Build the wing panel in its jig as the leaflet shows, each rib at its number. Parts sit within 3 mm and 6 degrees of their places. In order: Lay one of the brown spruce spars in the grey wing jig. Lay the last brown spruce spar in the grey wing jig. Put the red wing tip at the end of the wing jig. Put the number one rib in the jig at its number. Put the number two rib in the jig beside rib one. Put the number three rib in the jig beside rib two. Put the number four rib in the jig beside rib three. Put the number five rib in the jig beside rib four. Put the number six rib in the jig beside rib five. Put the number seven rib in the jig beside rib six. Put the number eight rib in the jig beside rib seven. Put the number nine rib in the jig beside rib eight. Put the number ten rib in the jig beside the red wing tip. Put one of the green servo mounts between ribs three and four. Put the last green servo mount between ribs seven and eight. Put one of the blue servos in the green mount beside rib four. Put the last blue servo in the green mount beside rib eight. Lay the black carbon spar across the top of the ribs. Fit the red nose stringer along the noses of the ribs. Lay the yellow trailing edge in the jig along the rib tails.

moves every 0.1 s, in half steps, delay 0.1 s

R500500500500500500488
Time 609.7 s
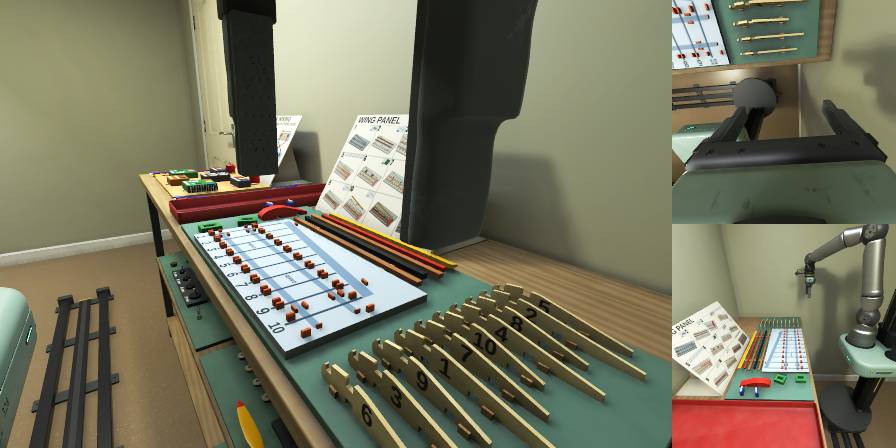C517 R499506281500600500557500418110e414423301

R501504510500504500500
R500508527500510500476
R502514552500520500500
R502522577500530500488
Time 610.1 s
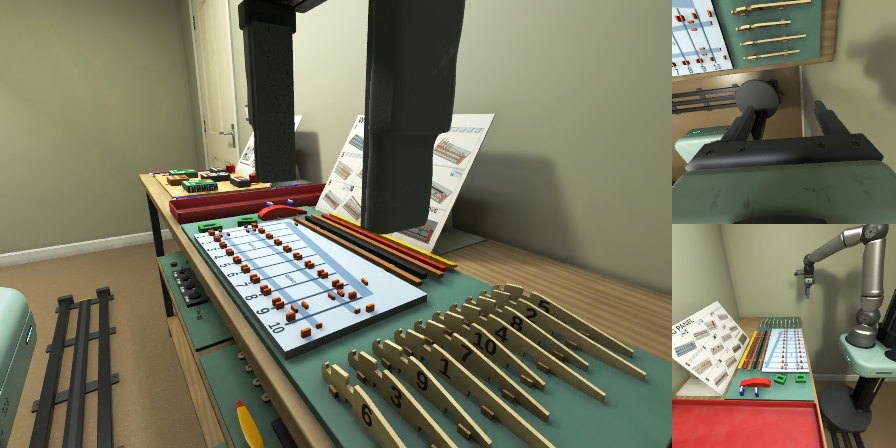C517 R499508288500600500549500413085e413423302

R504528597500536500500
R504530610500542500487
R505534614500544500500
R505534614502544499488
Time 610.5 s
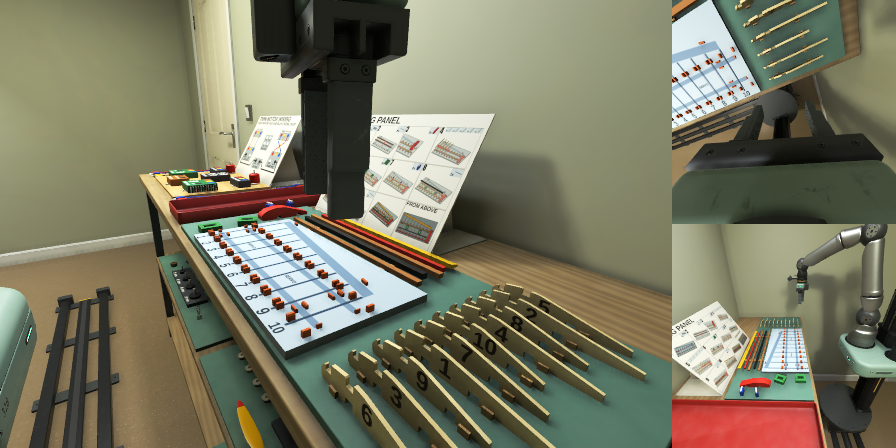C517 R500515311500600499520499402060e416424305

R504534615502544499500
R504532615500544500487
R505532614500544500500
R505534612502544499488
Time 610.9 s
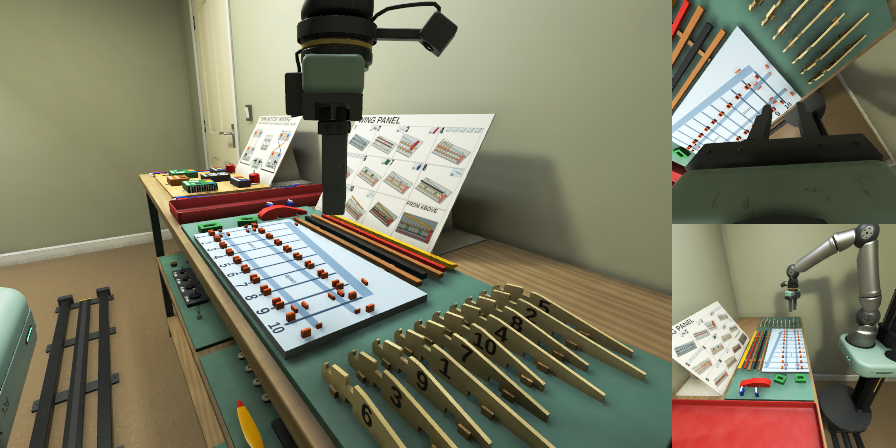C517 R501522337500600499486499401035e423426312

R503534613502544499500
R504536615502544499490
R505538614502544499500
R505538612500544500500
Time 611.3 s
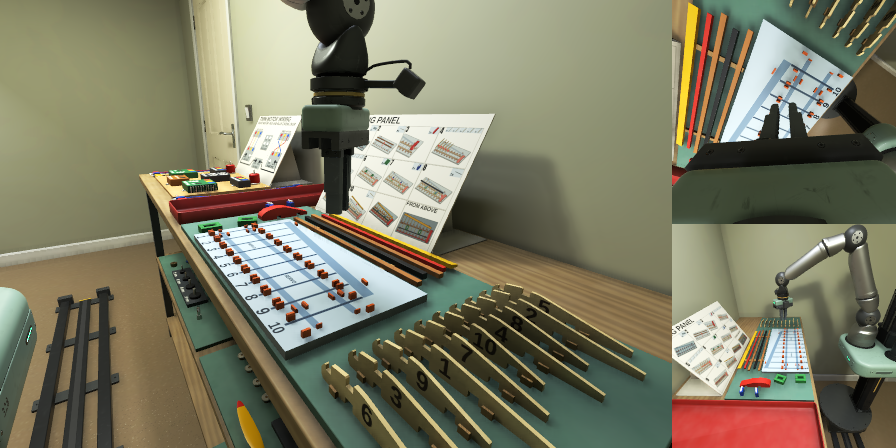C517 R502530362500600500454500411013e432430322

R505536606500540500500
R504534596502536499500
R503534585502534499500
R503534581500532500500
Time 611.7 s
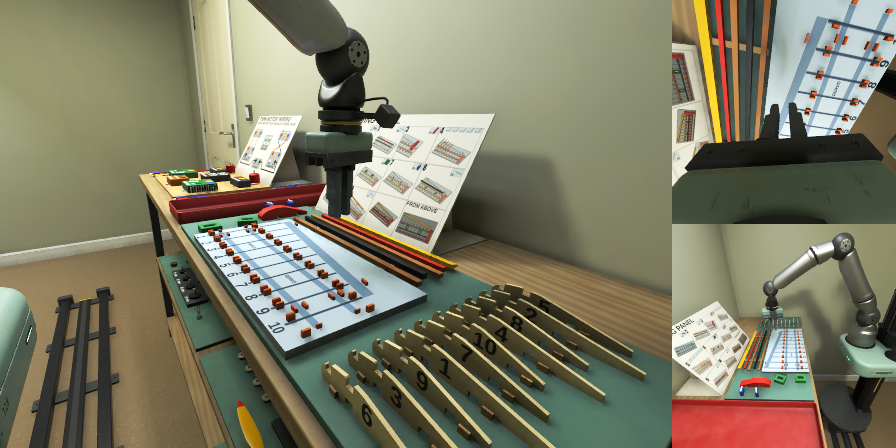C517 R502538384500600500430500428013e439438335

R503536575499528498500
R502538565501524497500
R502536546502518499500
R501532523
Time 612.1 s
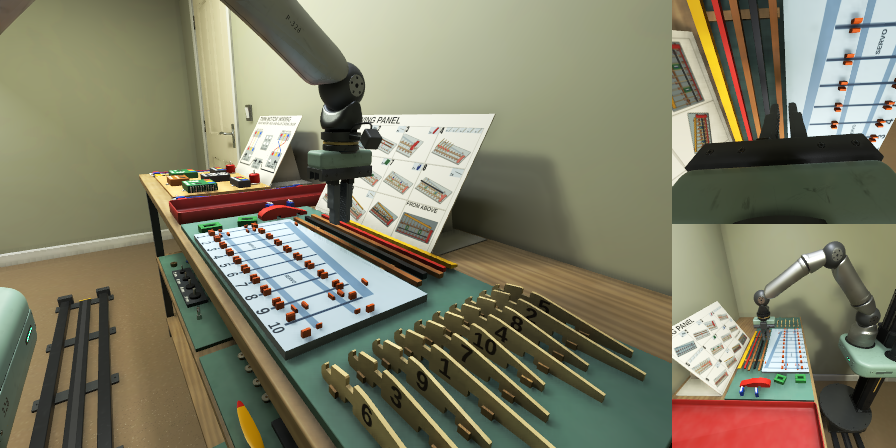C517 R503546398500600500418500443013e443445346

R501522508502502499500
R501512502
hold
hold
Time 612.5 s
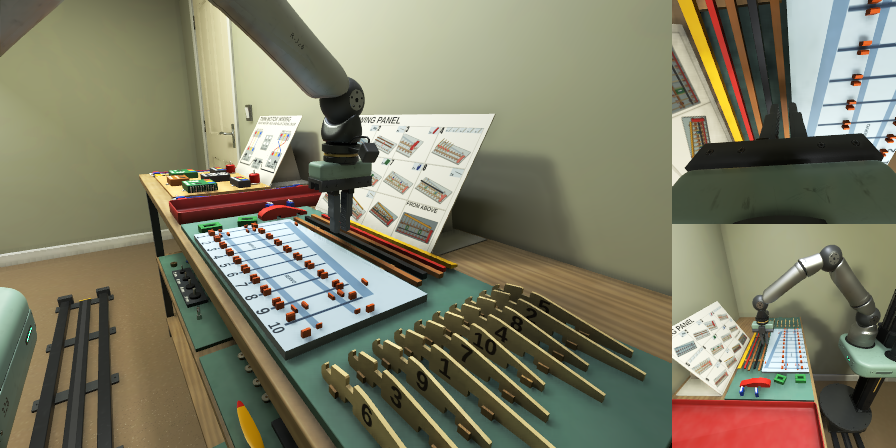C517 R503550399500600500418500443013e444447347

R500502500
R500512500
R502522499
R502524499498502501500
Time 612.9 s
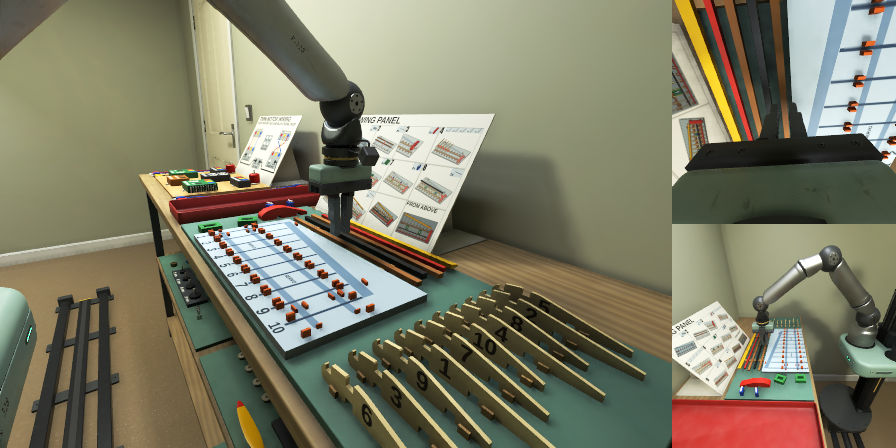C517 R503552399500600500418500443013e444448348

R499520498
R500512500
R500506500
hold
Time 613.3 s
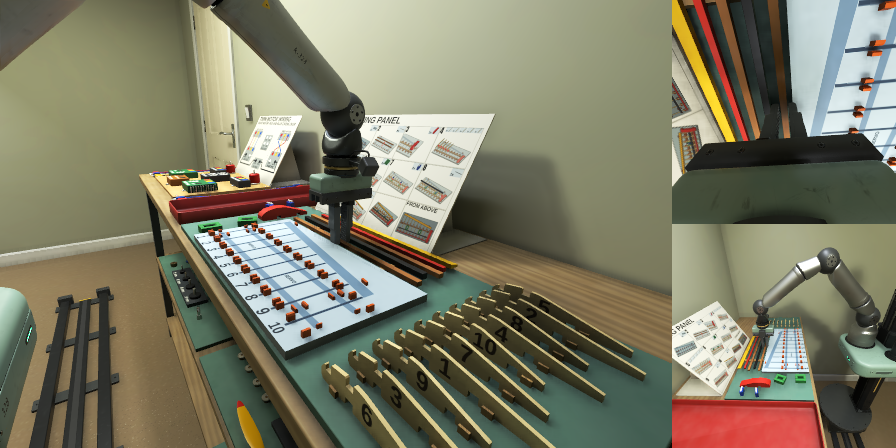C517 R503555399500600500417500444013e445449349

R500500500500500500487
hold
hold
hold
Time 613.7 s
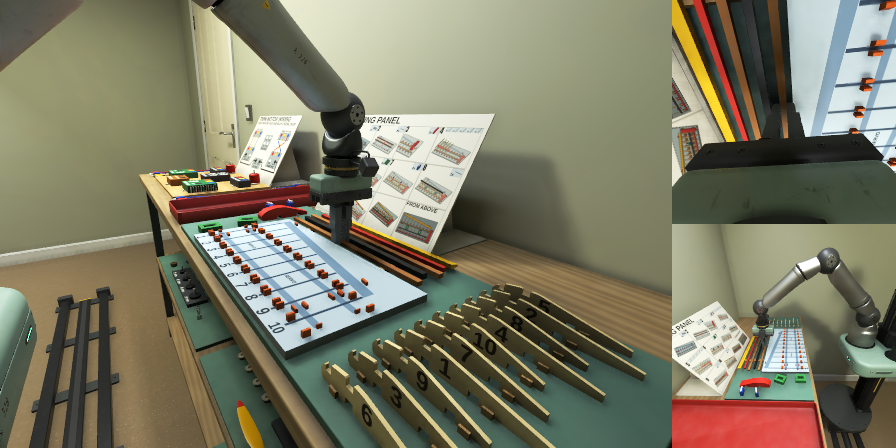C517 R503555399500600500417500444009e445449349

R500498500
R500482500
R494464496
R470456478e473462469
R442460458
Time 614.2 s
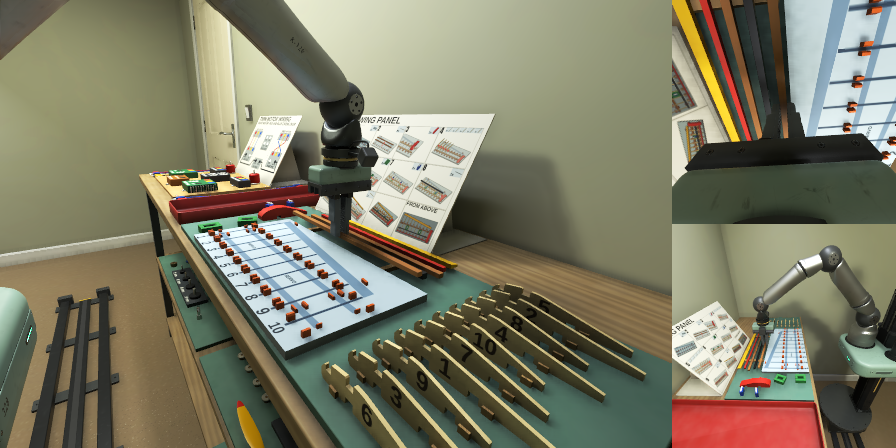C517 R500549397500600500417500444009e442444345

R419472440
R406486432
R406494430
R411502432
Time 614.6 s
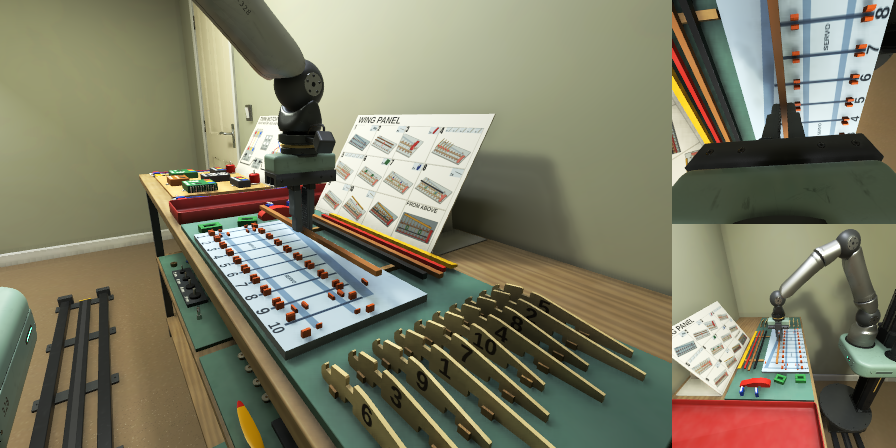C517 R481545383500600500417500444009e428432333

R425510444
R445518459
R467524475
R484526488
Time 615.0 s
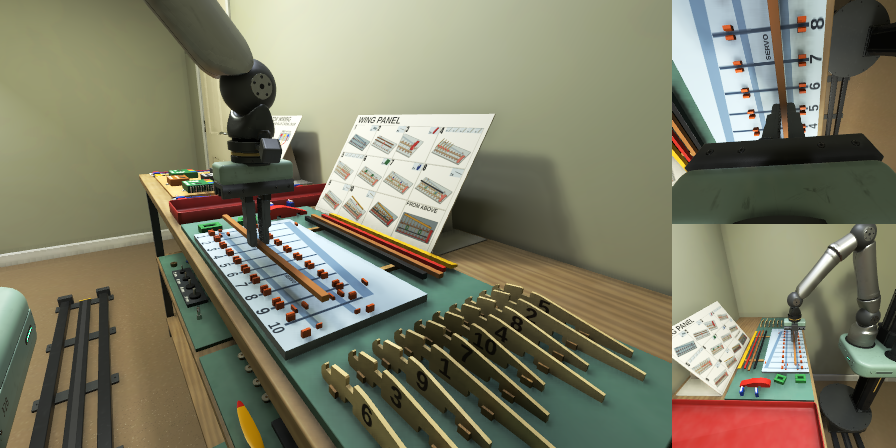C517 R468549373500600500417500444009e420428328

R494520496
R500510500
hold
hold
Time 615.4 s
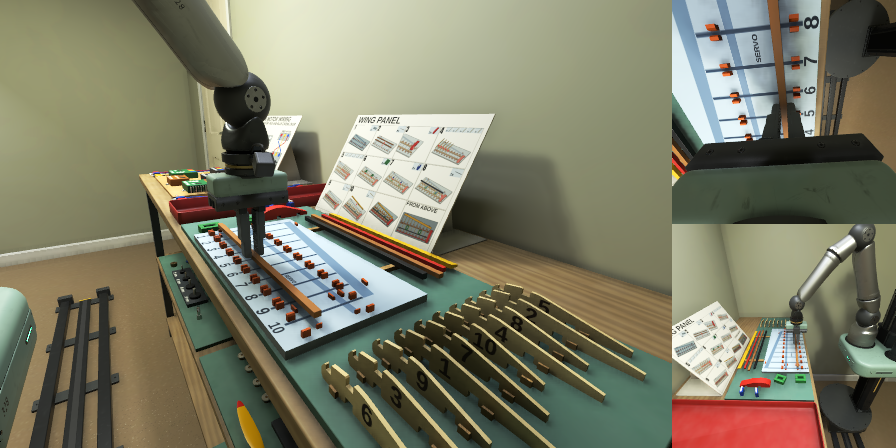C517 R467551372500600500417500444009e421428329

hold
R498506501
R498512501
R500516500
R500514500
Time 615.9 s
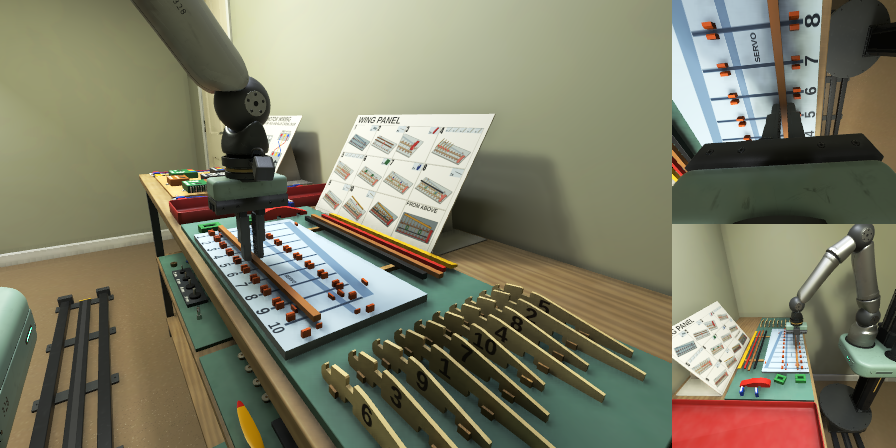C517 R467554373500600500417500444009e423429330

R500508500
hold
R500502500
hold
R500502500500500500510
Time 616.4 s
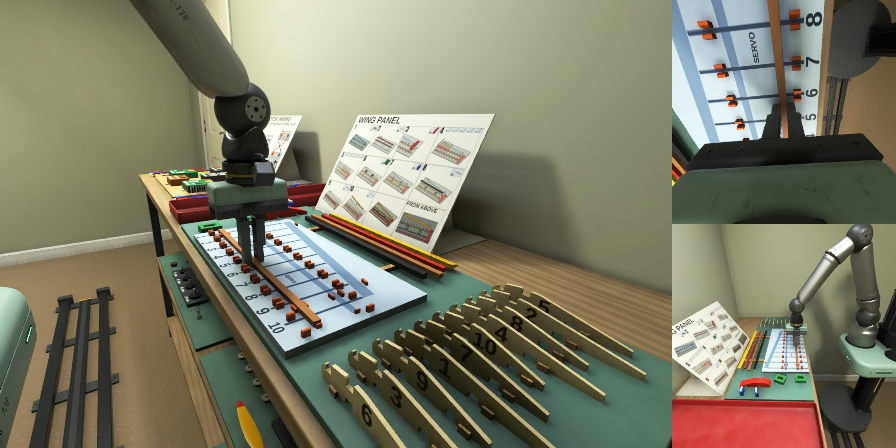C517 R467554372500600500417500444009e423429330

R500502500500500500507
hold
hold
R500496500
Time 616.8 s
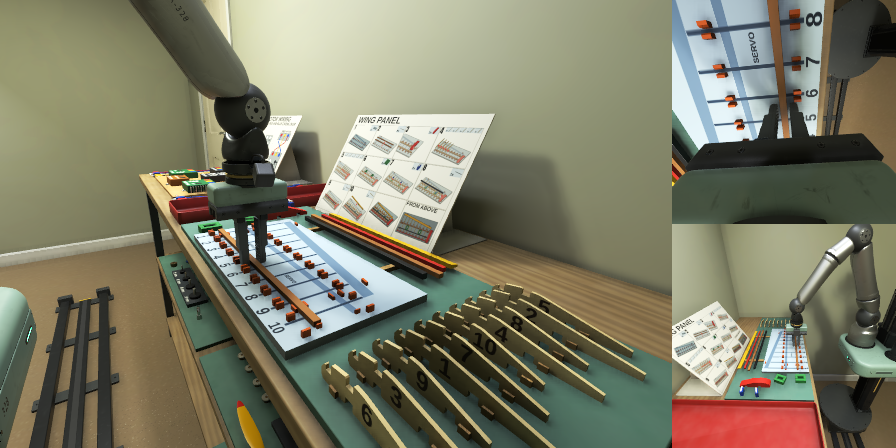C517 R467555372500600500417500444016e423429330

R500482500
R506466504500500500497
R528458520
R555458539
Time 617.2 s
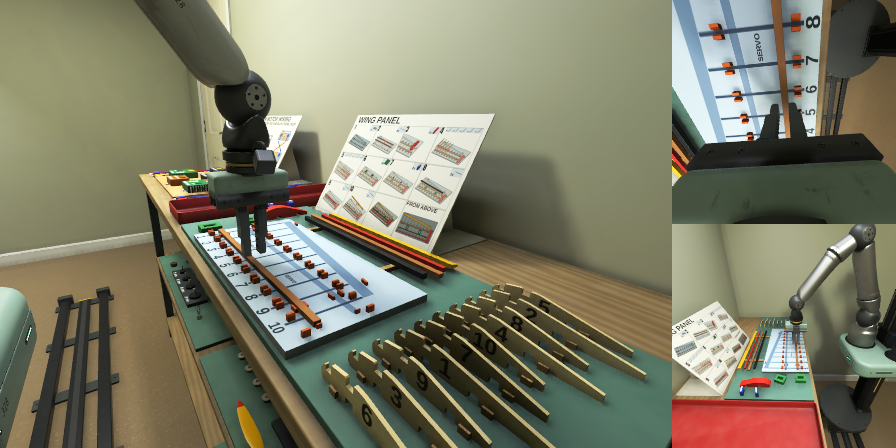C517 R470548374500600500417500444013e421428329

R577470555
R589482566
R594492568
R596498568e567552544
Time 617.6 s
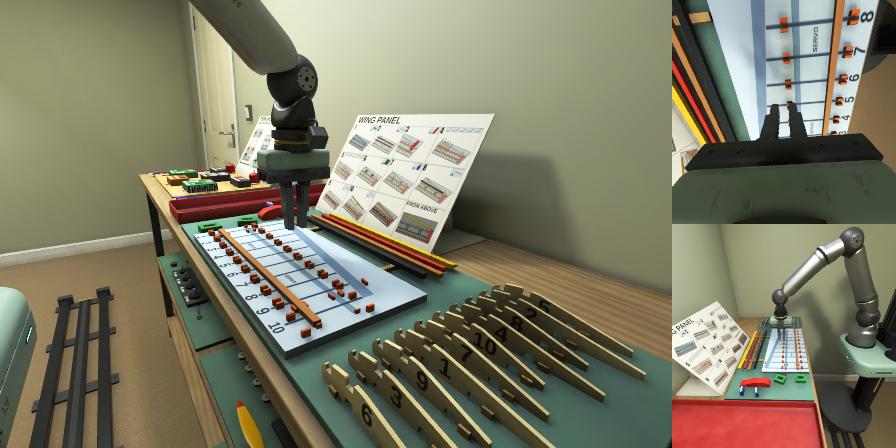C517 R489543388500600499417499444013e432436338

R593504566
R587510562
R572516552
R557520540
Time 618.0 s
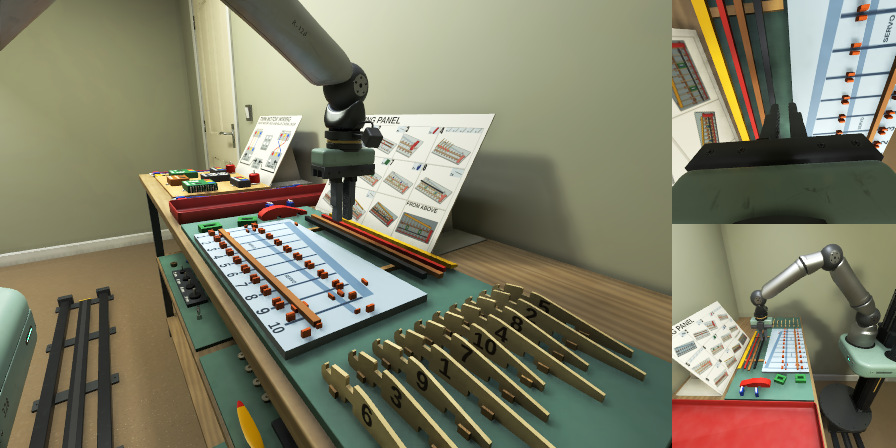C517 R507545402499600499417499444013e446449348

R536522526
R519524513
R508516506
R503508503
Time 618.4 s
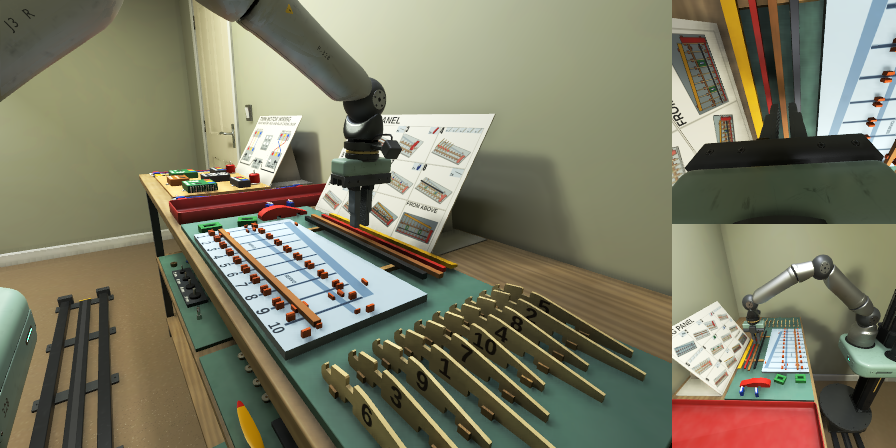C517 R513550406500600499417499444013e450455351

R498504501502500499500
hold
hold
hold
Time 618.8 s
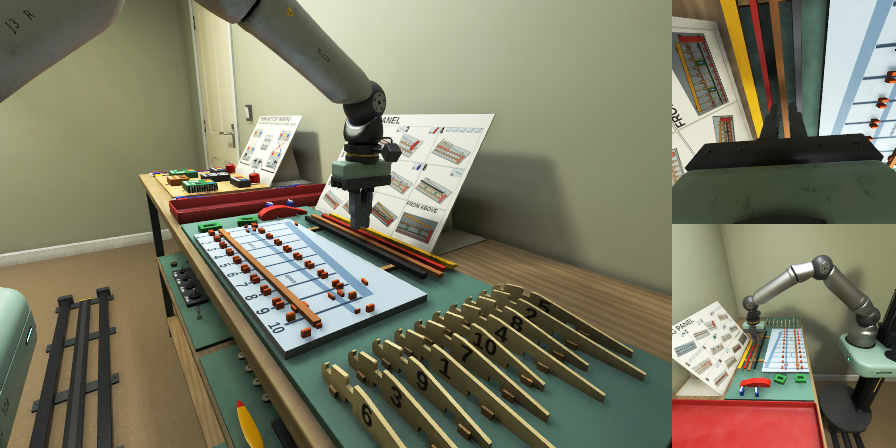C517 R513550406500600500417500444013e450455351

R500512500
R500524500
R500526500
R500520500
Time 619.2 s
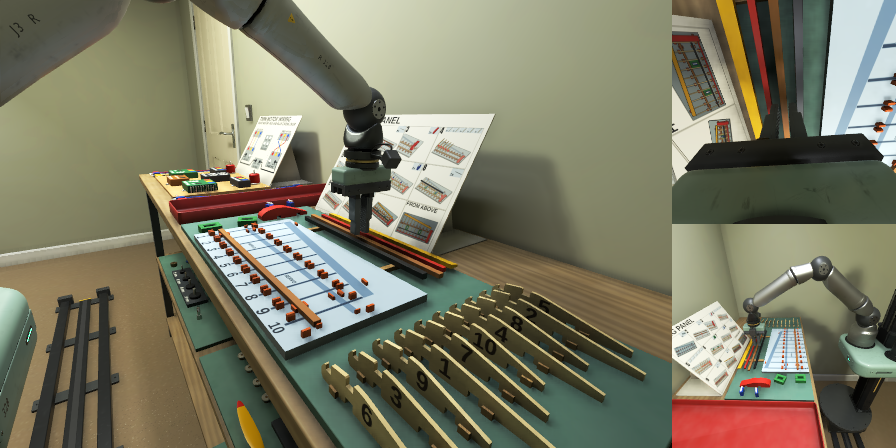C517 R513554406500600500417500444013e451457352

R500512500
R500506500
hold
R500502500500498500487
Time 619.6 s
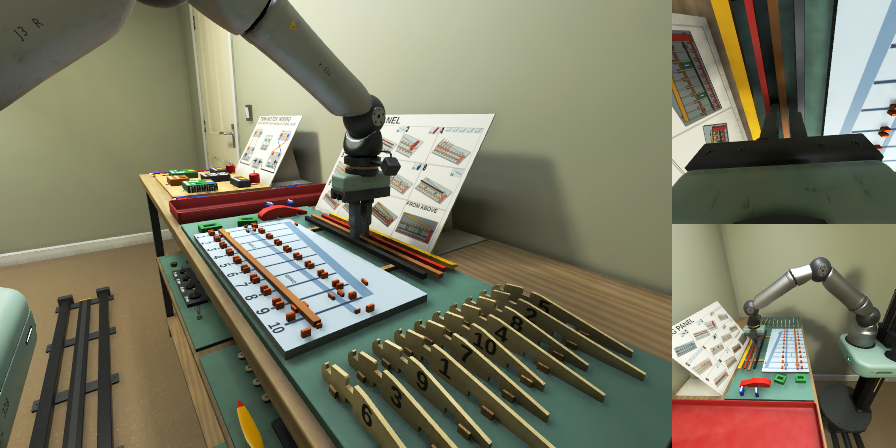C517 R513556406500600500417500444013e452457352

hold
R500500500
hold
R500498500
R500482500
R495464497
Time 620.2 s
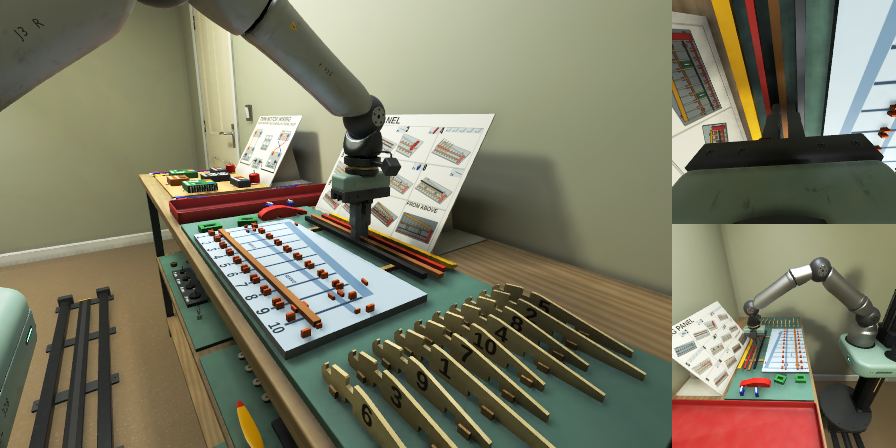C517 R513555406500600500418500443009e451457352

R472458480
R445460459
R422472441
R411486432
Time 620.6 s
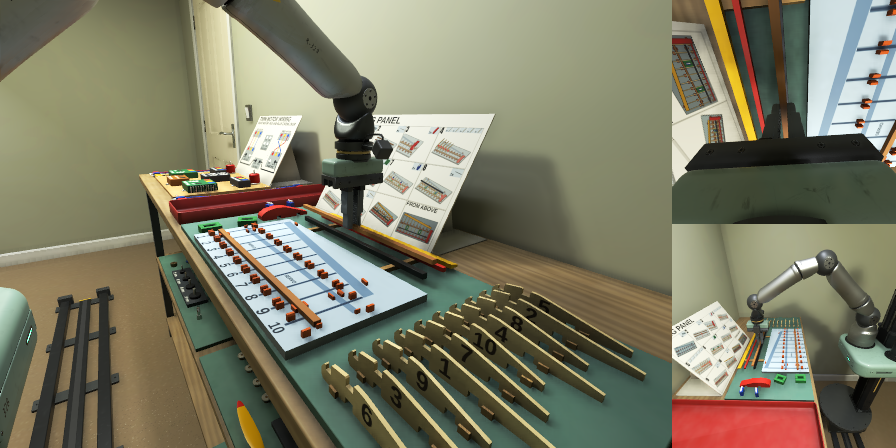C517 R504547400500600501418501443009e442444345

R408494431
R412500436498502501500
R428510448
R447518460
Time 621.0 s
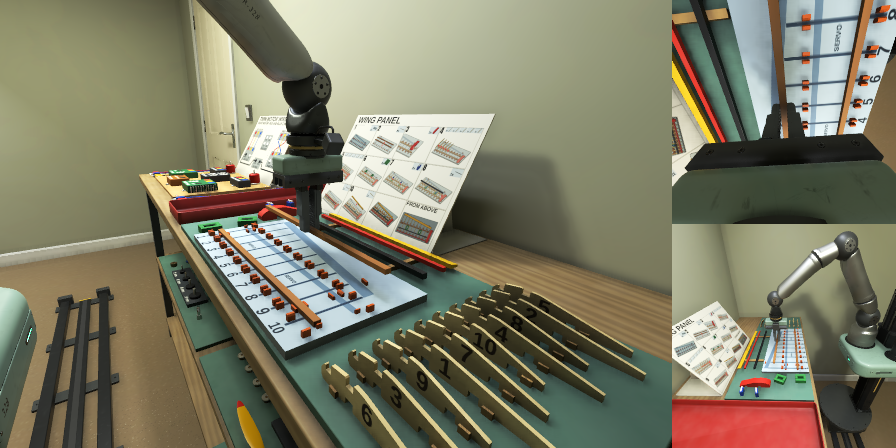C517 R485546385501600500417501444009e429433335

R469524474
R486526488
R495520497
hold
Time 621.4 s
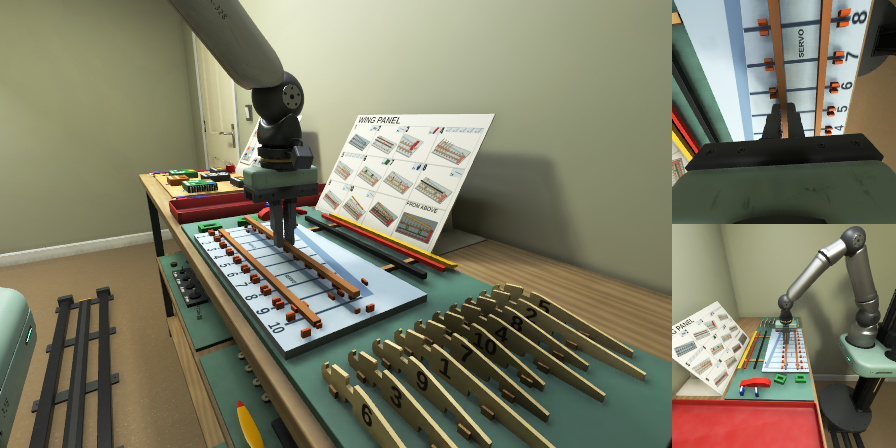C517 R479551380500600500417500444009e428433335

R500502500
hold
hold
hold
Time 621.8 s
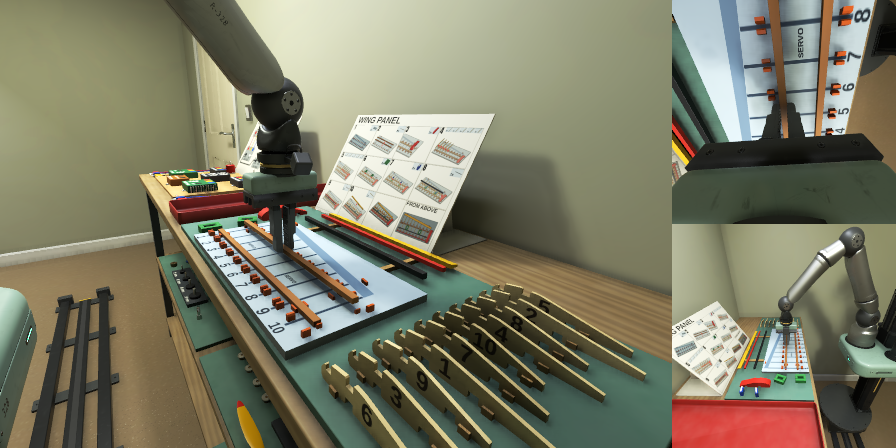C517 R479552380500600500417500444009e428433335

R500506500
R500512500
R500514500
R500512500
R500508500
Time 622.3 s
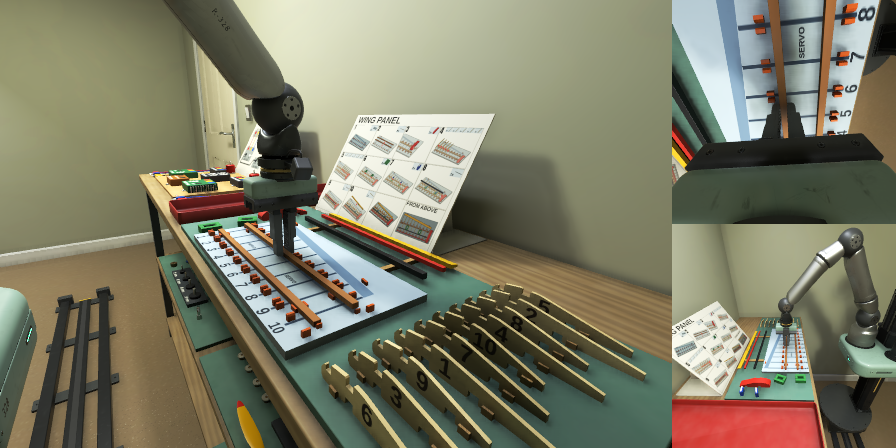C517 R479554380500600500417500444009e430434336

hold
R500502500
hold
R500502500500498500510
R500502500500498500507
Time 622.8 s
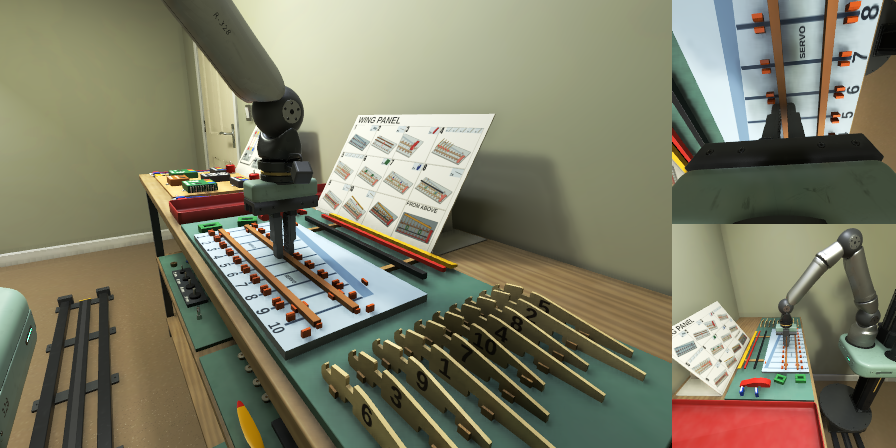C517 R479555380500600500418500443013e430434336

hold
hold
R500496500
R500482500
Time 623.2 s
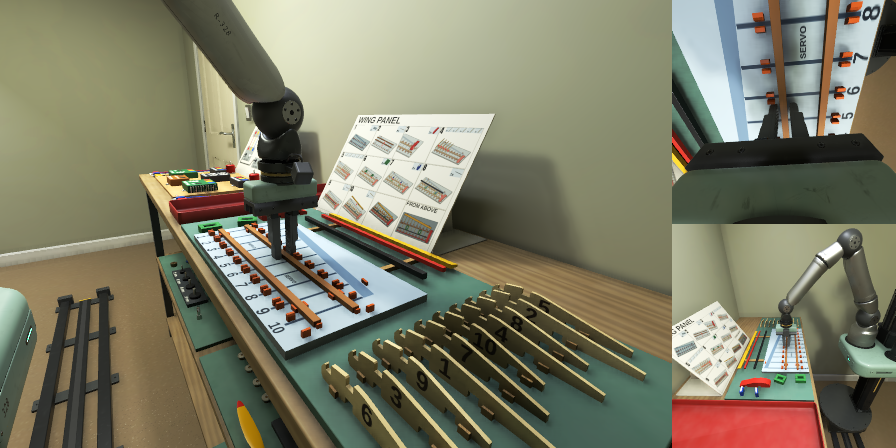C517 R479555380500600500418500443016e430434336

R499464504
R496444520500488500500e485486480
R495434544500472500524
R490448573500454500500
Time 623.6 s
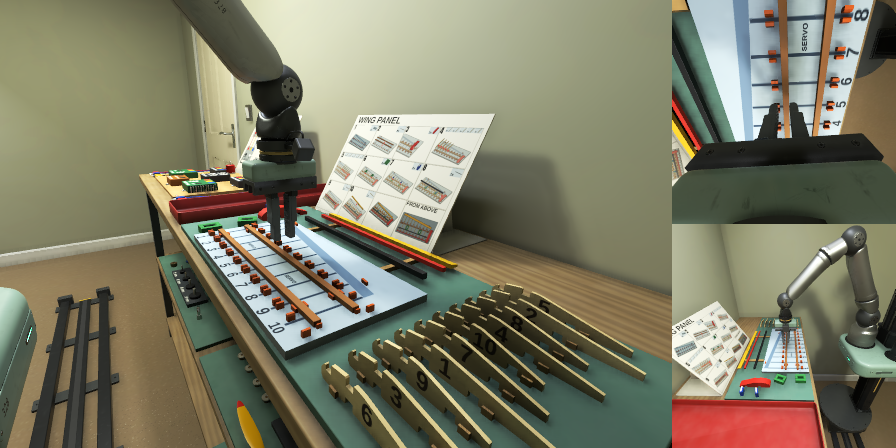C517 R478544385500600500424500435017e427431333

R484470600500440500500
R483486609500434500500
R485494608500432500500
R485498608500432500500
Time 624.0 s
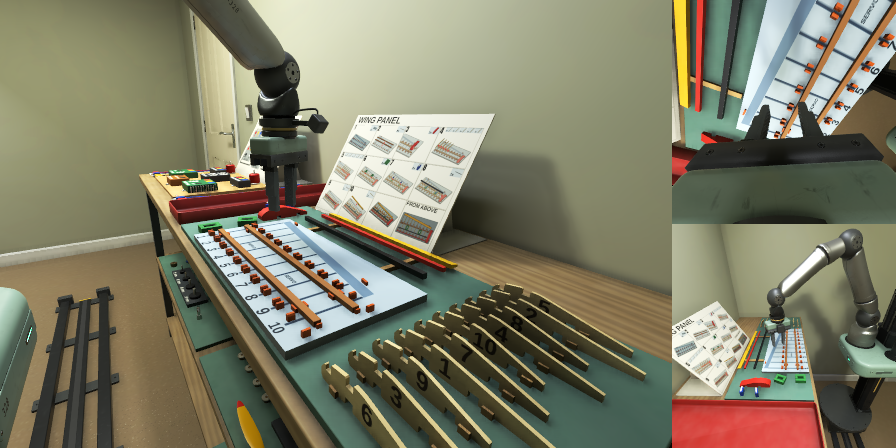C517 R474539408500600500464500407040e431437342

R483500611500432500500
R483502611500434500500
R485504608500434500500
R484508600502438499500
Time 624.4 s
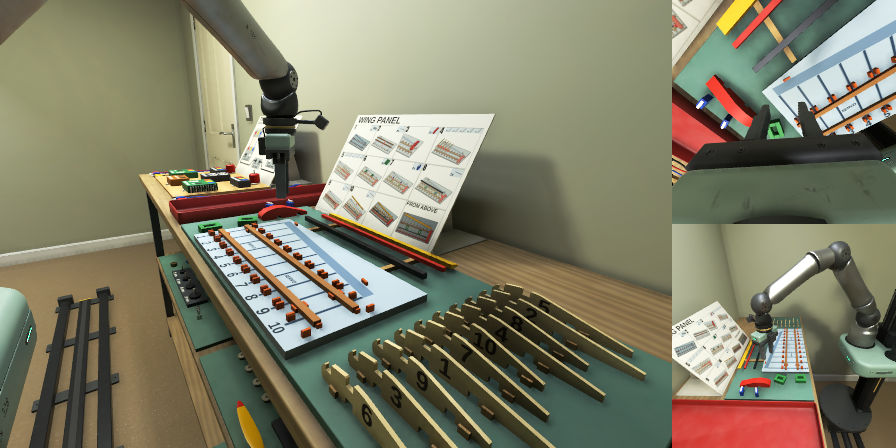C517 R471539433500600499516499401040e436448356

R486512593502442499500
R488520580500450500500
R491528564500462500500
R493530538502476499500
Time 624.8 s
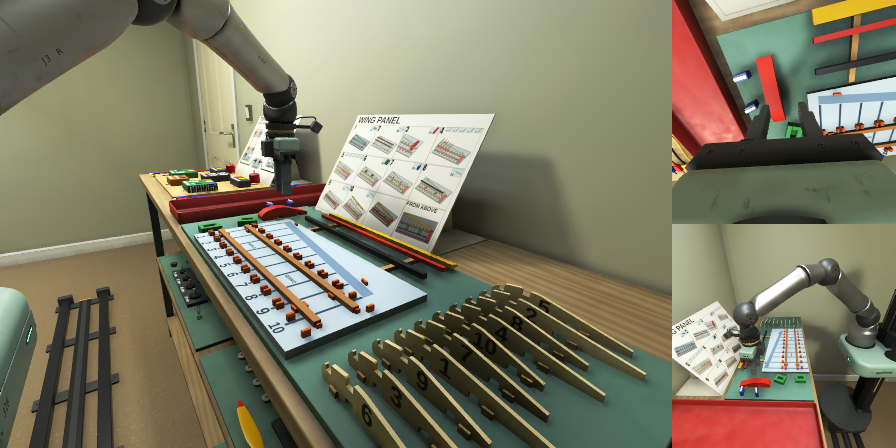C517 R468543450500600499552499415040e439462368

R497526518502488499500
R500516506
R501510502
hold
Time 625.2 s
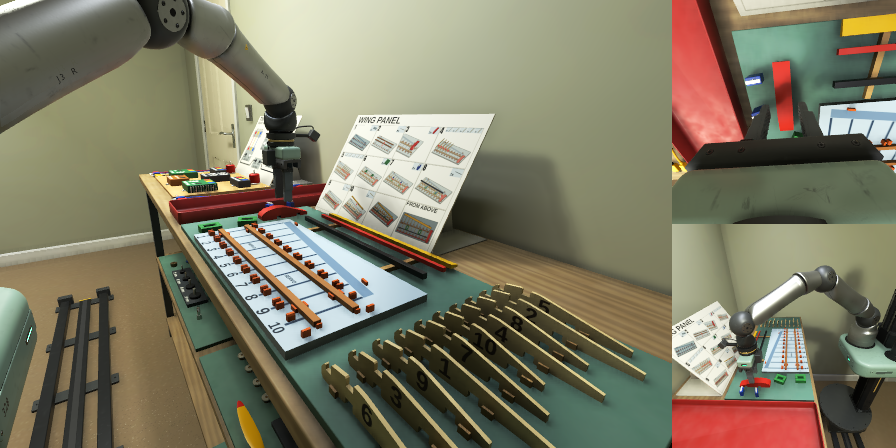C517 R468548453500600500557500418040e439465370

hold
hold
R500514500
R500530500
R500532500
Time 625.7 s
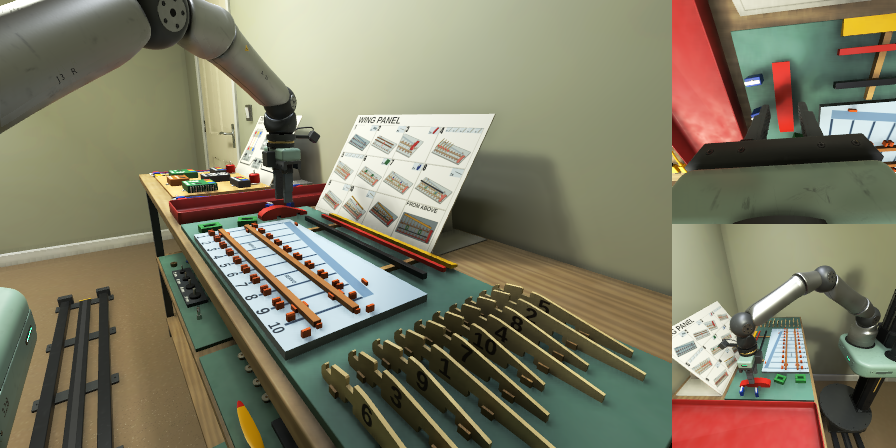C517 R468550453500600500556500417040e440466371

R500526500
R500518500
hold
R500502500
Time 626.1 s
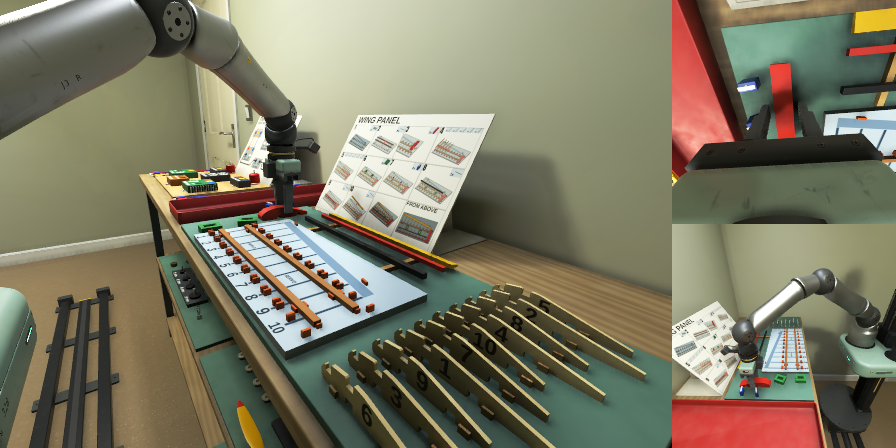C517 R468555453500600500556500417040e440467372

R500502500500500500460
hold
hold
hold
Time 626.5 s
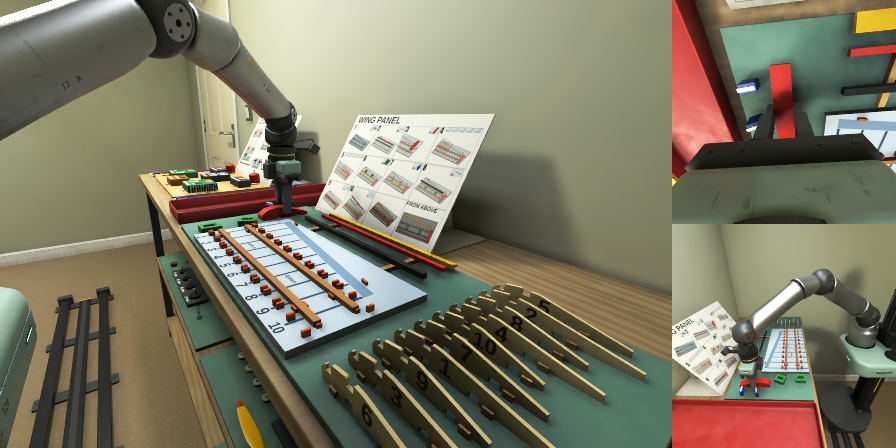C517 R468555453500600500556500417025e440467372

R500496500
R500480500
R501462497
R503440484
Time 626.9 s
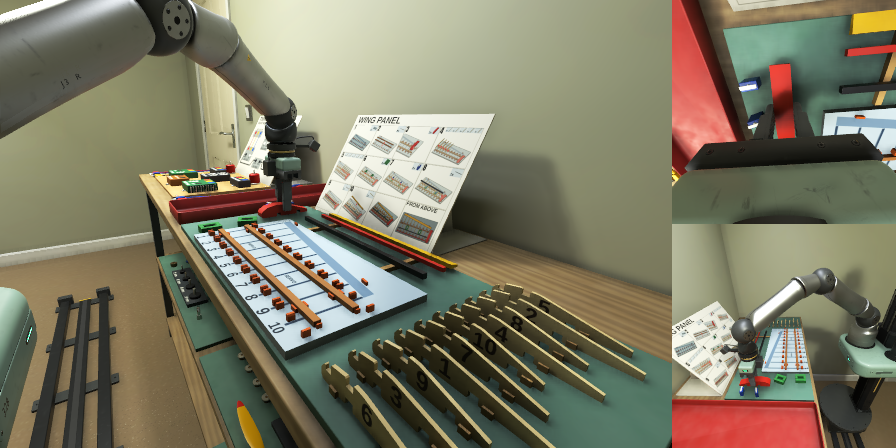C517 R468551453500600500556500417025e440465371

R508426466
R518438431e507440439
R527464401
R532482386
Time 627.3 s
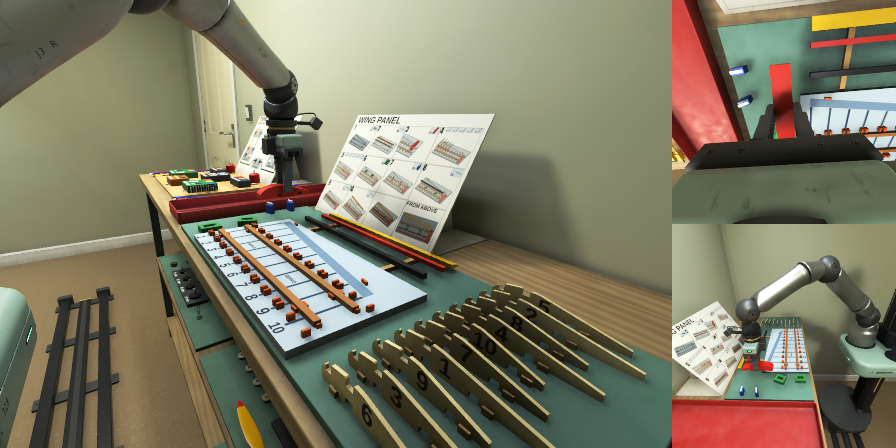C517 R472538438501600500556500417025e440452358

R529492383
R529498383
R531498383
R530498385
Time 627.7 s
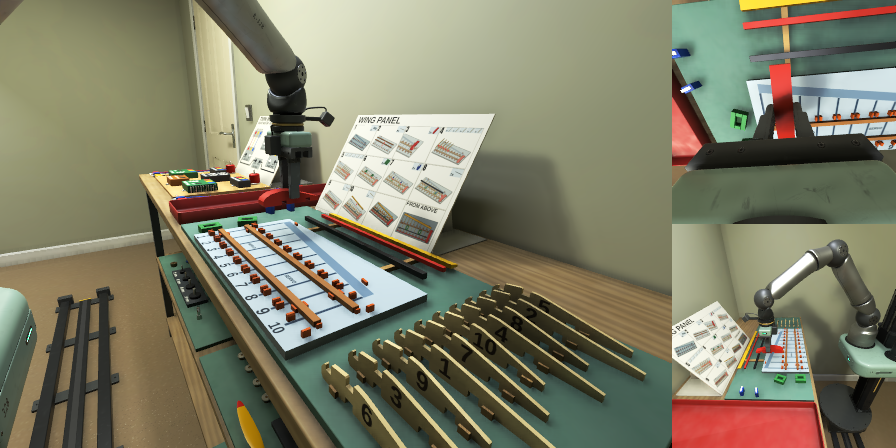C517 R479537412501600500556500417025e439440340

R530500385
R531500383
R531500383
R530500385
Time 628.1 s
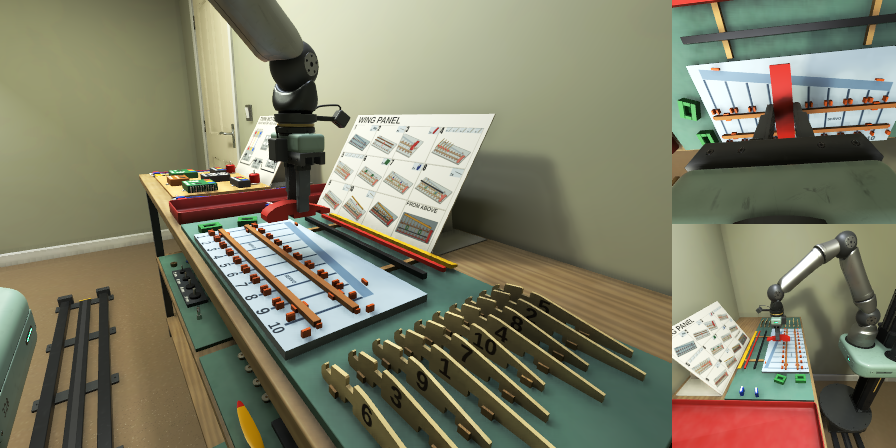C517 R486537386500600500556500417025e435433326

R530500385
R531500383
R529500383
R528504392
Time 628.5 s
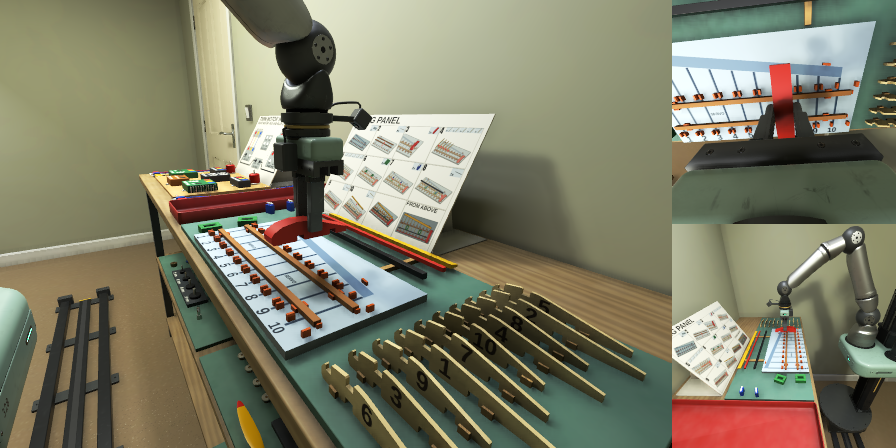C517 R492537360500600500556500417025e431429316

R525508403
R522512419
R519516435
R514526447e517504480
